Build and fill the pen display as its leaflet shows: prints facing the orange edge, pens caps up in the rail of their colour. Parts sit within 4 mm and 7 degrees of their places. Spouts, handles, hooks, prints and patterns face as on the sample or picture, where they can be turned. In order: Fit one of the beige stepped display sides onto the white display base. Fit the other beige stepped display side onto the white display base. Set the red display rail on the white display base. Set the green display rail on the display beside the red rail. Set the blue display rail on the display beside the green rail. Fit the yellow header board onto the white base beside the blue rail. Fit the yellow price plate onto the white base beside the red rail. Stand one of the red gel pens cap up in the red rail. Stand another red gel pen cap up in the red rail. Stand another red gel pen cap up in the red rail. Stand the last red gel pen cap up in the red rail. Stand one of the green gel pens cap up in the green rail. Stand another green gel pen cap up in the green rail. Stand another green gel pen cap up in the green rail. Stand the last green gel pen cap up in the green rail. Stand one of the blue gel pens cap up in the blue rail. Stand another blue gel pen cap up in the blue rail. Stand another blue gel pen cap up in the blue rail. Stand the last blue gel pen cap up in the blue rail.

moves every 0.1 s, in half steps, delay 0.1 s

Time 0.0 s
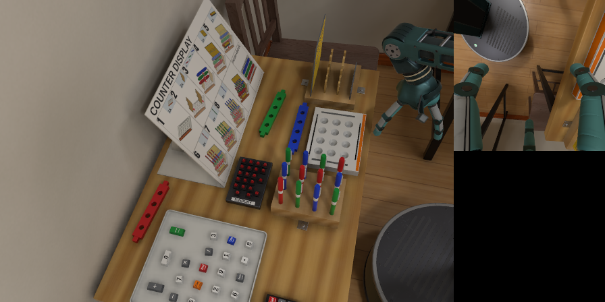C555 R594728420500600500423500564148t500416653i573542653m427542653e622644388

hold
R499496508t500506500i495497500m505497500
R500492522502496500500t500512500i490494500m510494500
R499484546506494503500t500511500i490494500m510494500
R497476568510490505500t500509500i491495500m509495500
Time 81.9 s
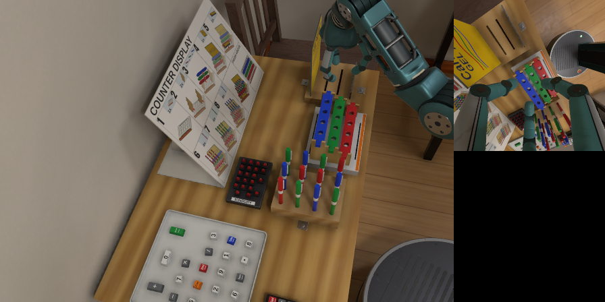C555 R548686433508600497523495403047t500468653i528516652m472516653e587661376

R469472601
R469470599
R472472594
R475478582
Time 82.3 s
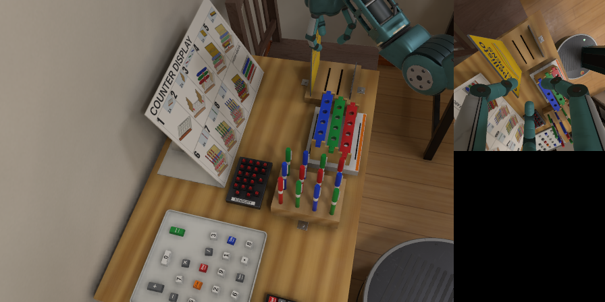C555 R542679457509600496522494403047t500468653i528516652m472516653e578642395

R482494558
R488512533
R495528513502500500500
R498532504
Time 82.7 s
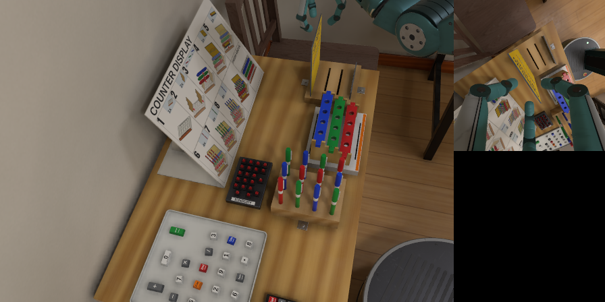C555 R539679467508600496522495403047t500468653i528516652m472516653e576633400

R500524500
hold
hold
hold
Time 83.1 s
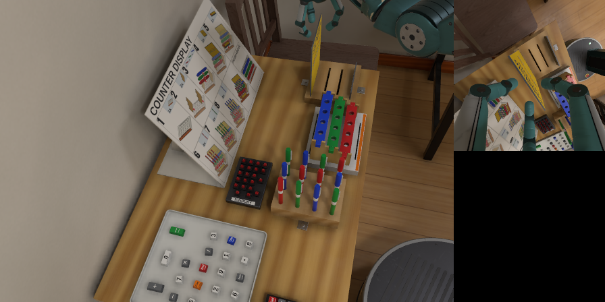C555 R539683468508600497522495403047t500468653i528516652m472516653e577633400

R498512500t500507500i496498501m506497500
R498526500t500512500i491495501m510494500
R500534500t500509499i490494500m510494499
R500530500t500507499i495497499m505497499
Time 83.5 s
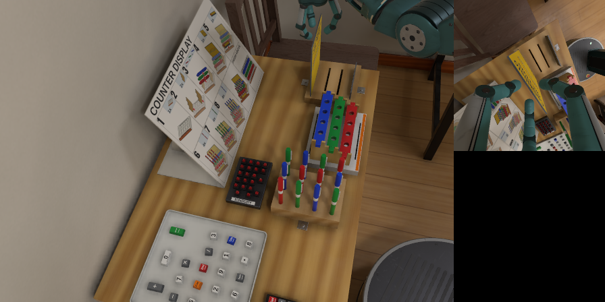C555 R538686468508600497522495403033t500477653i523513653m479512653e577634399

R502520500t500502499i498499499
Rt500504499i495497498m505497498
Rt500501500i499499500m501499500
Rt500501500i498499500m502499500
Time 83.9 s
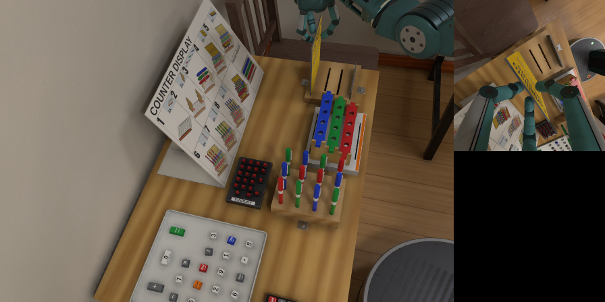C555 R539690468508600497522495403021t500482652i517510652m484509651e577634399

Rt500505498i494497497m506497497
Rt500500501i499500500m500500501
Rt500504499i495497498m505497498
R502500498t500501501i500500502m500500502
R506498497t500503501i499499502m502499502
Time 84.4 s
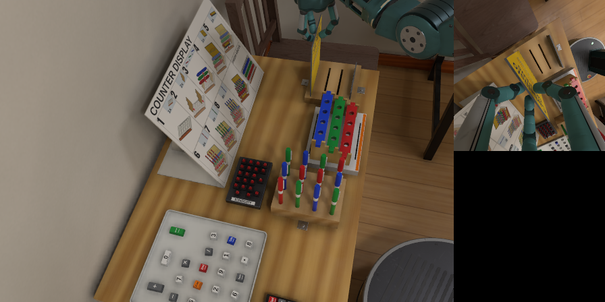C555 R539690468508600497522495403013t500485651i513508650m487507651e577635399

Rt500503501i499500502m501499502
Rt500504500i497498500m504498500
Rt500505500i496497500m505497500
Rt500505500i496498500m505497500
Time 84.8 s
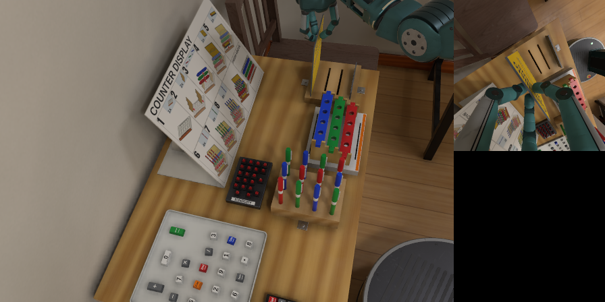C555 R540690467508600497522495403009t500488652i512507652m489506653e578636399

Rt500505500i500500499m505497500
Rt500503499i497498498m503498498
Rt500510494i486492492m513492491
R500498500t500517489i475486484m523487482
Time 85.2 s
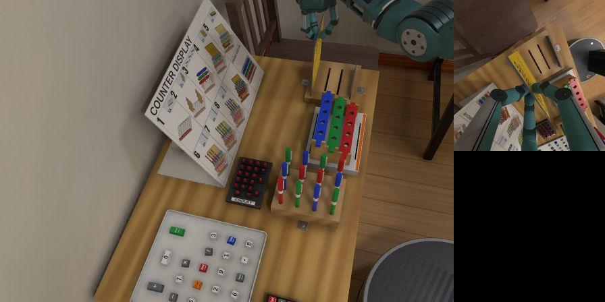C555 R539690467508600497522495403003t500492653i512507653m493504653e577636399

R500486500502500500500t500522485i471483478m527484477
R500470500t500521486
R500456500502500502500
R498450496
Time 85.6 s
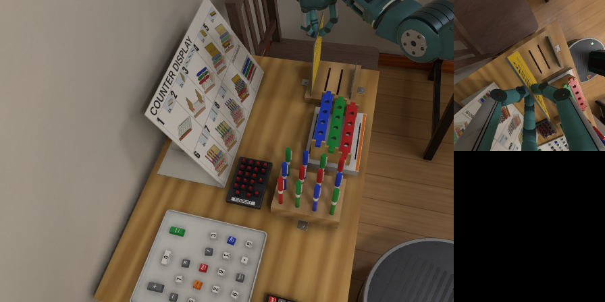C555 R539686468508600498522496403000t500494651i509505652m494503652e577636399

R496462481
R492478461
R485492434
R479496413
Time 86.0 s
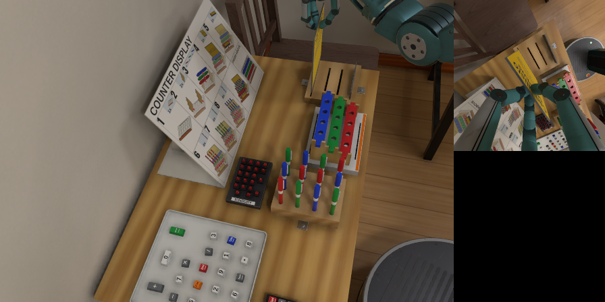C555 R538679462507600499522497403000t500494651i509505652m494503652e577640394

R477500399500498500500
R477500395
R477500395
R477500397
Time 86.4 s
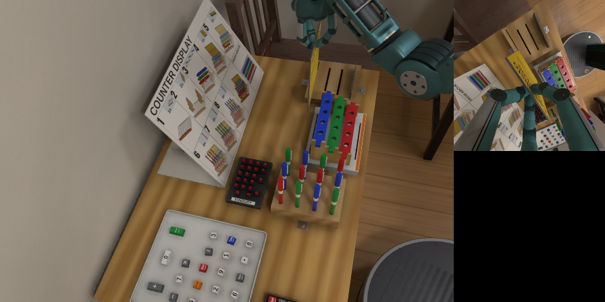C555 R534679444507600499523498403000t500494651i509505652m494503652e576649385

R478502403
R481502412
R491506435
R505512456
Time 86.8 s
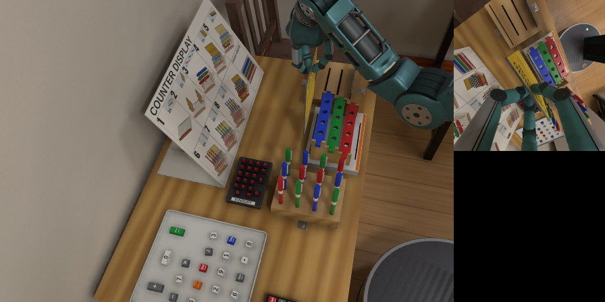C555 R529679424507600499523498403000t500494651i509505652m494503652e575655374

R516518478
R519518490
R512510497
hold
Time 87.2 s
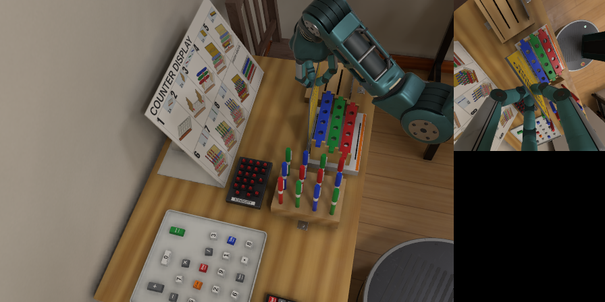C555 R532682418507600499523497403000t500494651i509505652m494503652e578659369

R500500500
hold
hold
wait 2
R500504500
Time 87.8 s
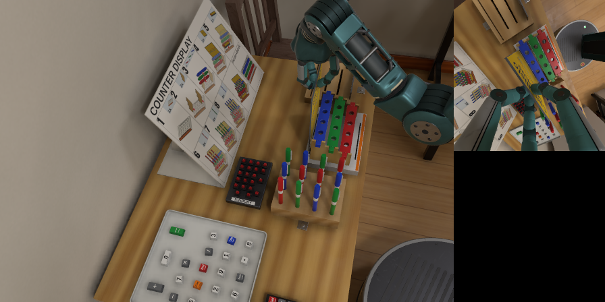C555 R532683418507600499523497403000t500494651i509505652m494503652e578659370

R500510498
R500514498
R500512498
R500510498
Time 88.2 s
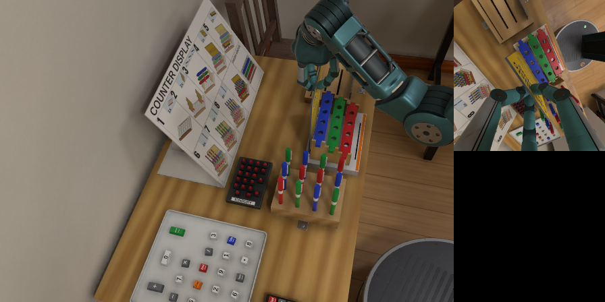C555 R532684418507600499523497403000t500494651i509505652m494503652e578660369

R500512498
R500512500
R500512500
R500508500
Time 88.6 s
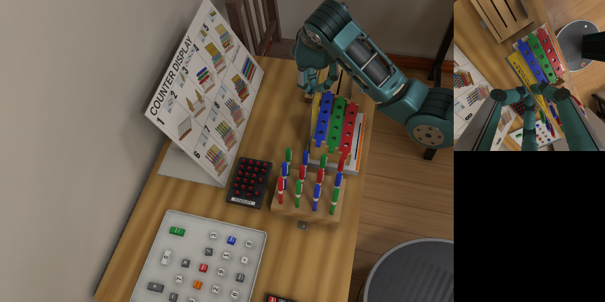C555 R532687418507600499523497403000t500494651i509505652m494503652e579661368

hold
hold
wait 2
R502510500
R502518500
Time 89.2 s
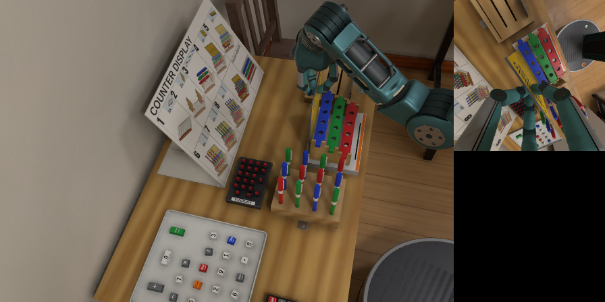C555 R532687418507600499523497403000t500494651i509505652m494503651e579661368

R504522500498498502500
R502522502
R502516502
R502512498
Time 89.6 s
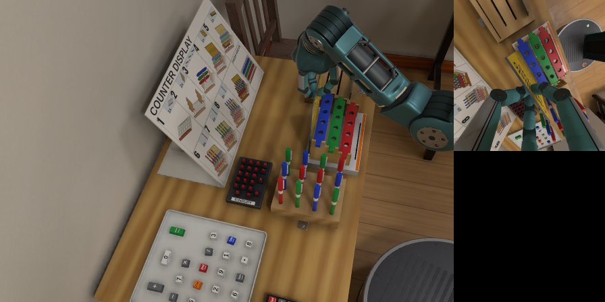C555 R532690418506600498524497403000t500494651i509505652m494503651e581662368

R502508498
R500504500
hold
hold
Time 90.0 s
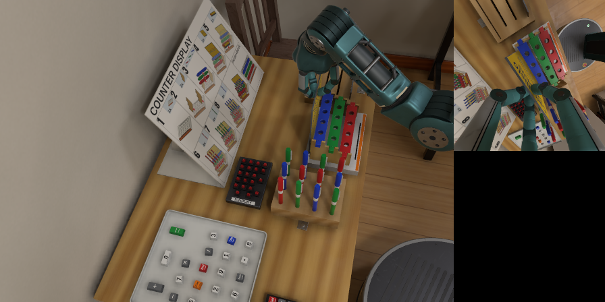C555 R532690418506600498524497403000t500494651i509505652m494503651e581662368

hold
Rt500516490i478488485m521488484
R500502498t500505497i492495496m508496496
Rt500499500i501500500m499500500
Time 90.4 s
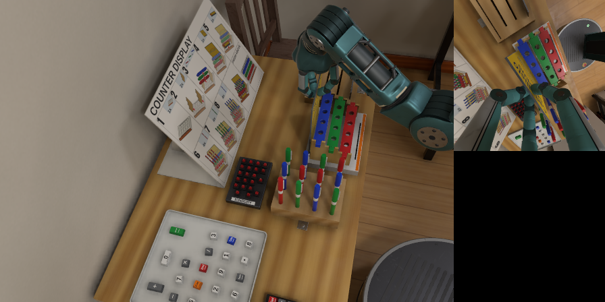C555 R532690418506600498524497403000t500493651i509505652m494503652e581662368

R500500500t500499500
R500488500t500499500i501500500m498501500
R500470500t500498499i501501499
R500448500t500494499i504502499m495503499
R502440500t500490500i507504499m492505500
